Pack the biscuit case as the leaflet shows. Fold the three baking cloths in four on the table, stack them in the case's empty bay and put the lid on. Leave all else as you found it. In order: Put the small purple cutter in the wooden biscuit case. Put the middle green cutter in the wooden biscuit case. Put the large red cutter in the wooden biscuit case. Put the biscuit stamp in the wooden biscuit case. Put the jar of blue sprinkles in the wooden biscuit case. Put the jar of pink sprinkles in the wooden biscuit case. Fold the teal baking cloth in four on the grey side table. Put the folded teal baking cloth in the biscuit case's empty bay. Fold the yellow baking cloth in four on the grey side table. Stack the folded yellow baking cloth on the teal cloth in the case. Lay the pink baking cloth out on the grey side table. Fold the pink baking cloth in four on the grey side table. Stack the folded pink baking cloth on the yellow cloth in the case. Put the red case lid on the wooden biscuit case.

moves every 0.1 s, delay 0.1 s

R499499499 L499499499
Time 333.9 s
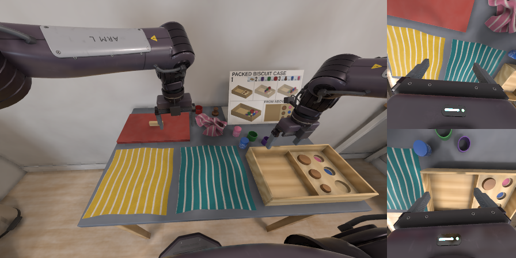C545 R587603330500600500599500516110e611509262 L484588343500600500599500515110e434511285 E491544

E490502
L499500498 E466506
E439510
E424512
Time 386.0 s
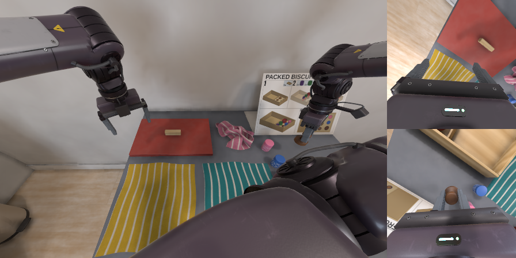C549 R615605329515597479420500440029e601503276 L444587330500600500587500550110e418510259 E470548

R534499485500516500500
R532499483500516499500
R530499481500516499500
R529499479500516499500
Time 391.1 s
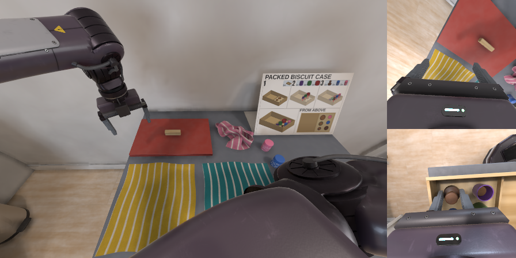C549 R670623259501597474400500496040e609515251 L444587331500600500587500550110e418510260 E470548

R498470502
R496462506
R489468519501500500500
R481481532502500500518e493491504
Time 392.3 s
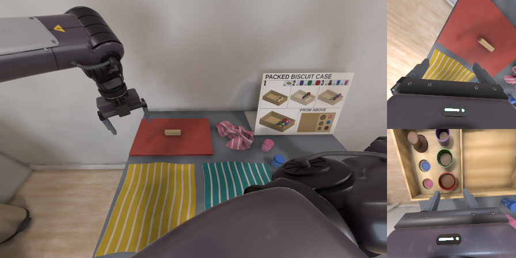C549 R645607297501598481400500498058e603504255 L444587330500600500587500550110e418510260 E470548

R458500526503500501500
R456499521503500501500
R454499516503500500500
R452500512
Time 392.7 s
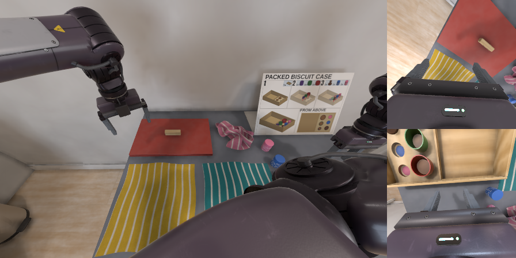C549 R626607308501599485400500497058e604506254 L444587330500600500587500550110e418510260 E470548

R451500509502500501500
R451500509502500501500
R451500509502500501500
R453502508502500501500
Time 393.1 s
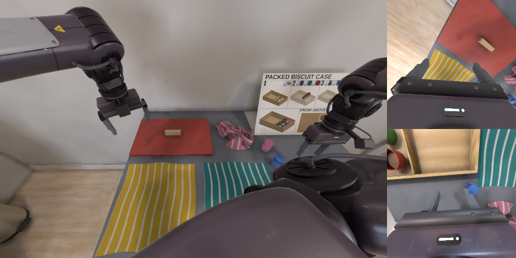C549 R605608313501599487400500497058e605507253 L444587330500600500587500550110e418510260 E470548

R462510506
R474517504501500500500
R487517501
R496513499
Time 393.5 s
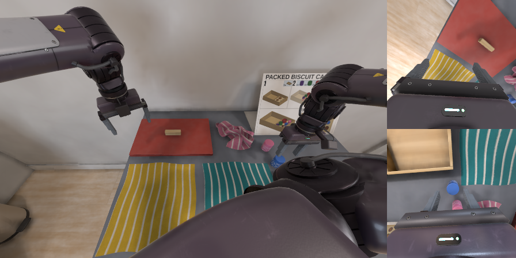C549 R590613316501599489400500497058e609511258 L444587330500600500587500550110e419510260 E470548

R500506498
R500501498
hold
hold
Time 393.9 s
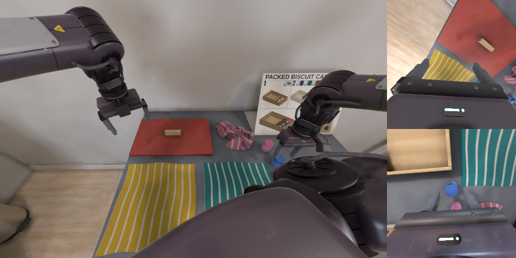C549 R590616316500599489400500497058e609512259 L444587330500600500587500550110e418510260 E470548

R500502499e503505502
R500506499
R500511499
R499515498
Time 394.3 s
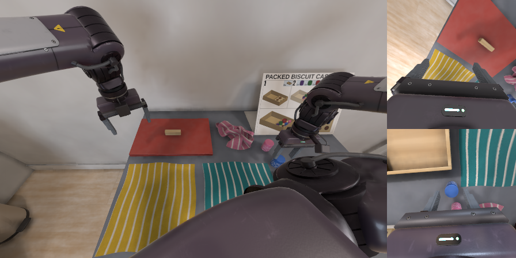C549 R590617316500599489400500497058e610513260 L444587330500600500587500550110e419510260 E470548

R499516498
R499514498
R499510498
R500505498
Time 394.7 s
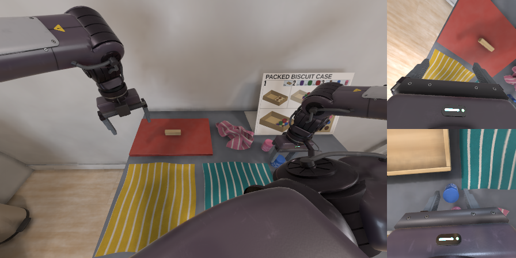C549 R590624316500599489400500497058e611515263 L444587330500600500587500550110e419510259 E470548

R500502499
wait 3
R499499499500500500497
hold
hold
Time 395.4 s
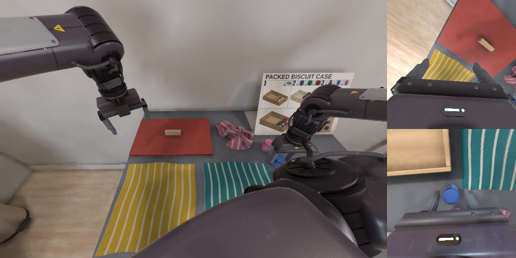C549 R590626316500599489400500497058e611516264 L444587330500600500587500550110e419510259 E470548

hold
R500499498501500500497
R500499498501500500497
hold
